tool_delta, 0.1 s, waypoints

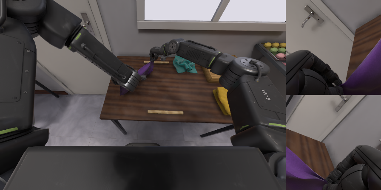R 61 427 552, -19 97 17, -72 -25 65, 0, tips 13 30 104, 16 43 105, 3 42 105, -10 39 103, -24 40 92. L -124 425 351, -19 97 16, 54 24 -80, 0, tips 14 -34 103, 18 -46 106, 3 -44 104, -11 -40 103, -23 -41 92. Base. Head 0 58. Camera 1335, 0 85 53, 100 0 0

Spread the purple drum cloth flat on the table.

R500499500501500500500t502519492i501487495m500495497r500501500 L500501500499500500501t501484493i499512495m500503498r500500500l500500500 B500501500 E500500
